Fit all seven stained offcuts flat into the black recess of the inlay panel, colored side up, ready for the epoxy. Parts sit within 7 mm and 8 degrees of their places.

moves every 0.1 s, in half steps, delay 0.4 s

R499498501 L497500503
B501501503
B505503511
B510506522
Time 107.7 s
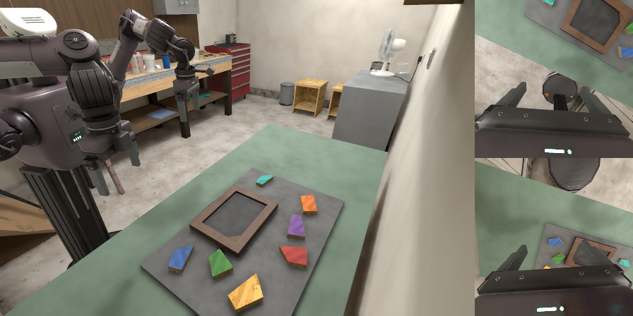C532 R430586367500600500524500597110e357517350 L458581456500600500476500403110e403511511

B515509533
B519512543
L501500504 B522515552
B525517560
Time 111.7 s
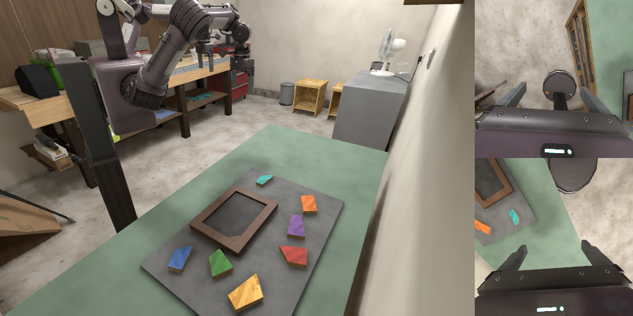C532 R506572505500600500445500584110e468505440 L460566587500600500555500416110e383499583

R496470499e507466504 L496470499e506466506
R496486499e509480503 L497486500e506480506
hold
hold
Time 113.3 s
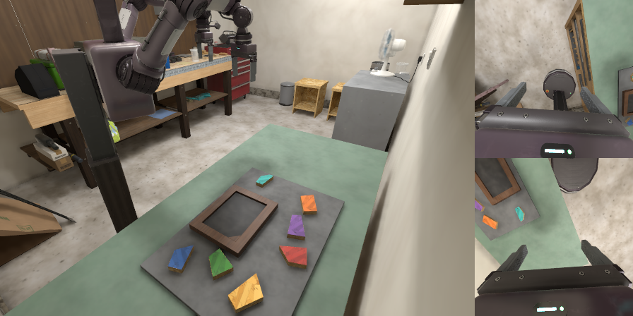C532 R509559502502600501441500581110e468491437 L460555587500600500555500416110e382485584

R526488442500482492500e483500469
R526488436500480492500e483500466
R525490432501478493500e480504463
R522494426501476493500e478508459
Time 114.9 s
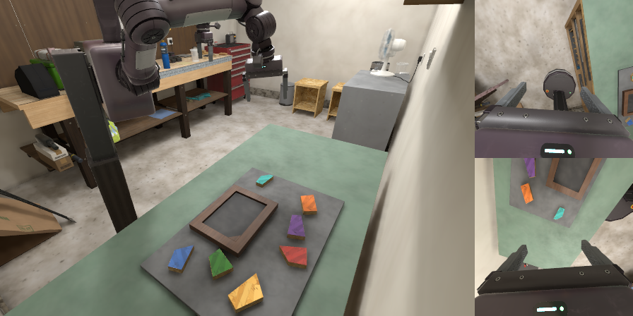C532 R526567442514597517401513510110e448505398 L460555587500600500555500416110e383485584

R490580479506462494500e505564474
R489582492506458494500e510560481
R486582506504456496500e515558487
R486580517503454494500e521558493
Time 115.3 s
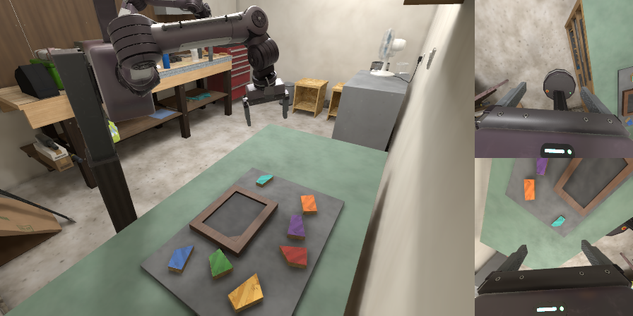C532 R525580433512596525402516485110e446514391 L460555587500600500555500416110e383485584

R488578527503450491500e527560498
R488574536503446491500e531558502
R488570541503446491500e534546508
R488564544501446490500e537540514
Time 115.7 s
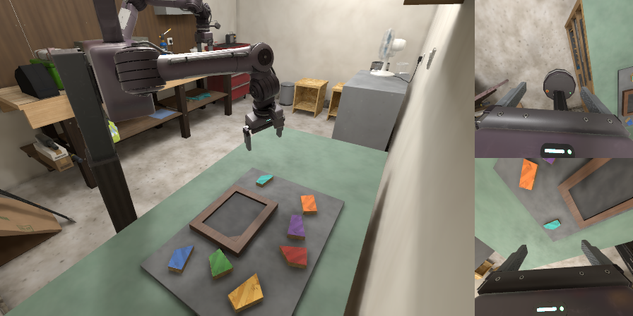C532 R523599432506594532413521455110e447528387 L460555587500600500555500416110e383485584

R488556544500444489500e538536515
R489550545498444487500e540530519
R491544541497444486500e538522524
R493538538497444486500
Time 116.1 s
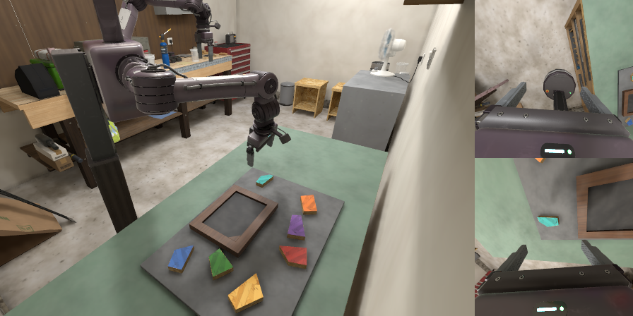C532 R521616440498593536440528425110e453539387 L460555587500600500555500416110e383485584

R495532534496446484500
R496528527494446486500
R499522521493448487500e534508525
R503516517491452486500e533490526 Le507500501
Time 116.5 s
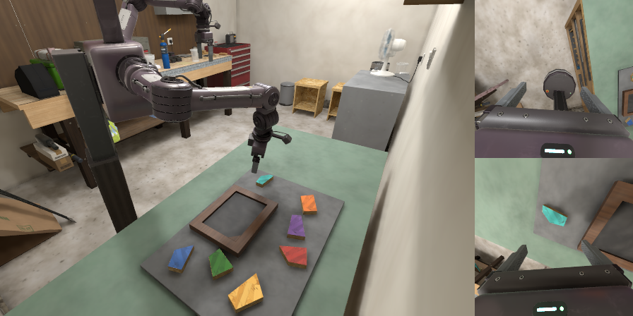C532 R520627450492594532480530407110e461546391 L460555587500600500555500416110e382485584

R506512511491454486500e529486525
R510508507490448485500e531480528 Le507504499
R511504500489450486500e526480528
R513502496489460489500e521484521
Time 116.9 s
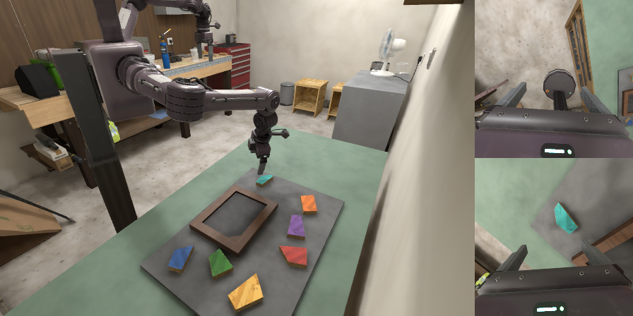C532 R520634456490597524523526406110e468548397 L460555587500600500555500416110e382484584

R510502493489466492500e520482522
R511498491489470492500e519482521
R511494491491474492500e513486515
R508494491491478494500e513486515
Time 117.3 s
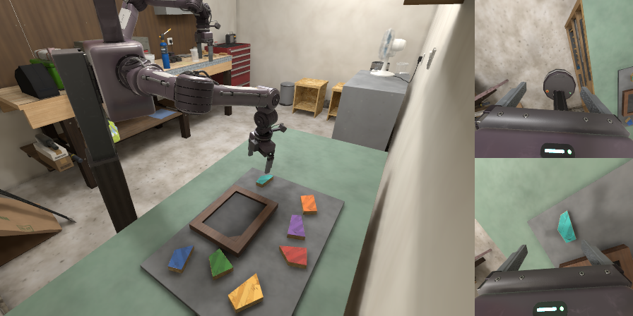C532 R522635456493599515554516417110e472545400 L460555587500600500555500416110e382485584

R507496490491482494500e510486513
R507496490494484494500e507488510
R506494494496486496500e507490510
R503494494494490497500e509490511
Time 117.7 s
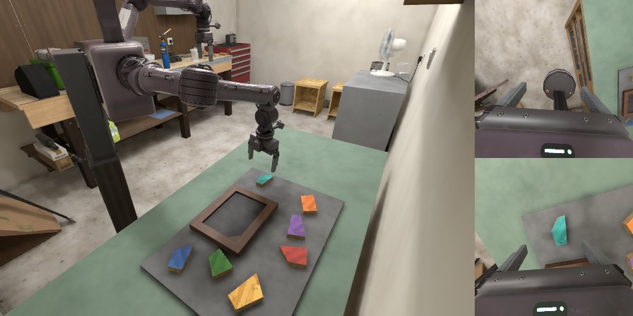C532 R526635454497600506572507431110e475541404 L460554587500600500555500416110e382485584

R501496496
hold
hold
hold
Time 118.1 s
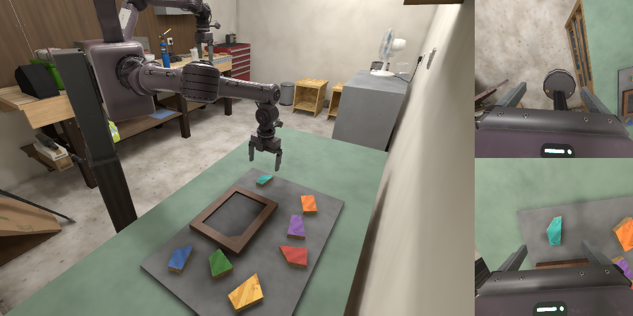C532 R528635453500600501580501440110e476539405 L460555587500600500555500416110e382485584

hold
hold
R493496501
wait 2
R497496500
hold
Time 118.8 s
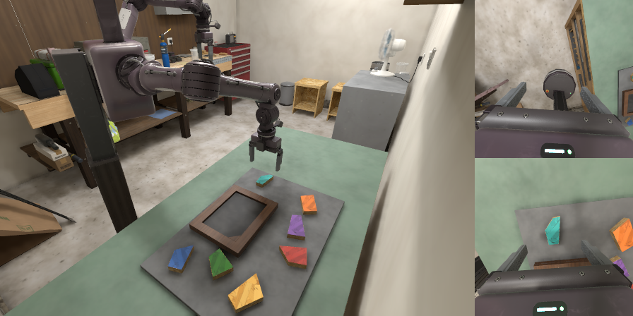C532 R528634452500600500580500441110e477539405 L460555587500600500555500416110e382485584

R497498500500498500460
R497500500500498500460
R497504500500500500460
R497522500e507508507
R496540499e510516510
R496548499499500499460e510520507
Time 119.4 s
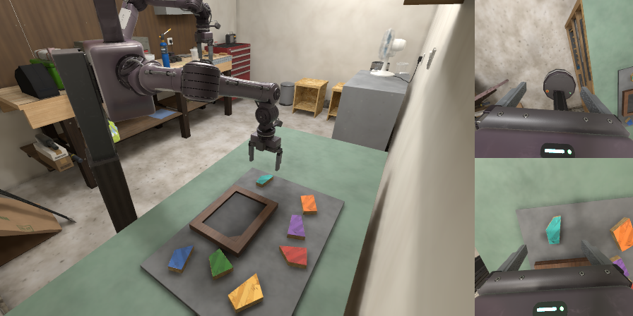C532 R527634452500600500581500441110e477539405 L460555587500600500555500416110e382485584

R499546501500500497474e511520511
R497528500e509512511
R497508500e503504503
Re503506503
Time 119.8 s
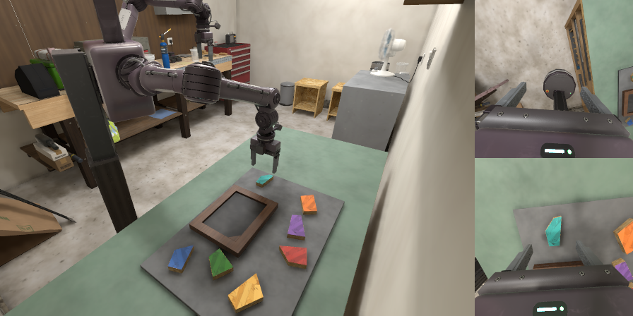C532 R527640452499600500581501441081e477541406 L460555587500600500555500416110e383485584

hold
hold
hold
R496508501
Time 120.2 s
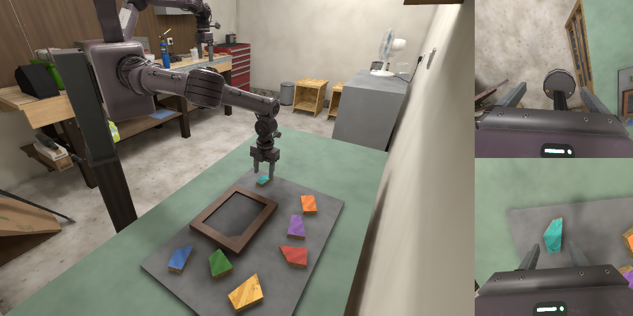C532 R527646452500600500581500441055e478544407 L460555587500600500555500416110e382485584

R496520501
R496526501
R497528500500500500478
R496520499
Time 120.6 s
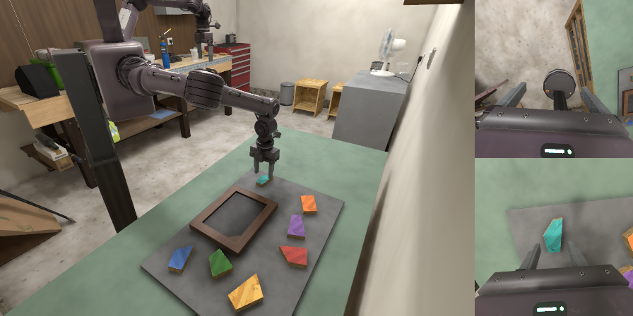C532 R527646452500600500581500441055e478544407 L460555587500600500555500416110e382485584

R497510500
R497504500
hold
hold
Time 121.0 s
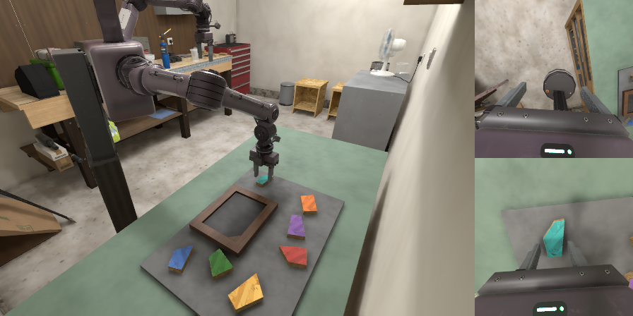C532 R527652452500600500581500441055e480545409 L460555587500600500555500416110e383485584

R497502500500500500492
hold
hold
R497482500
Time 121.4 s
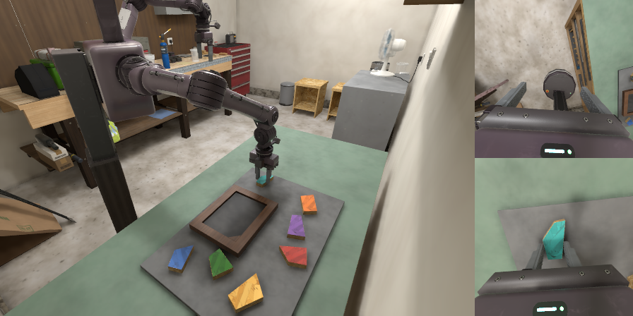C532 R527654452500600500581500441039e480546409 L460555587500600500555500416110e382485584

R497462500
R496448499500502500500
R493448493500510500500
R488466480500530500500
R483486463500550500500
R477496447500570500500
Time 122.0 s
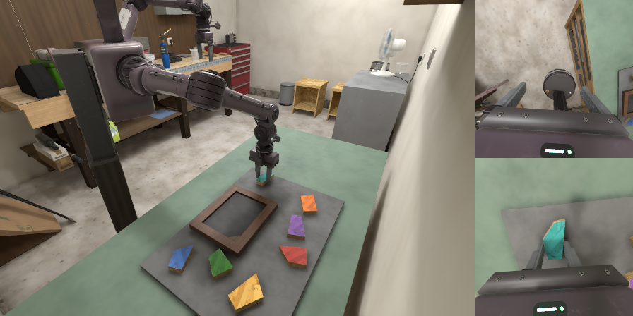C532 R527650452500600500581500441039e479545407 L460555587500600500555500416110e383485584

R475498437500586500500
R472500434500592500500
R472498434500592500500
R472496434500592500500
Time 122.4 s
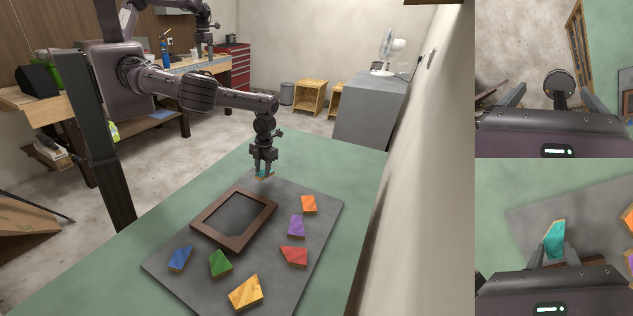C532 R525643448500600500566500425039e474545402 L460554587500600500555500416110e382485584

R472498434500592500500
R471500435500592500500
R474498435500592500500
R472498434500592500500
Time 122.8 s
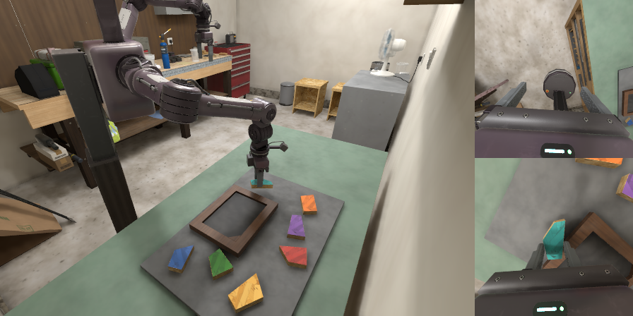C532 R520643433500600500503500400039e463548393 L460554587500600500555500416110e383485584

R472498434500592500500
R471498435500592500500e464490485
R472498434500592500500
R472498434499592501500e473486490
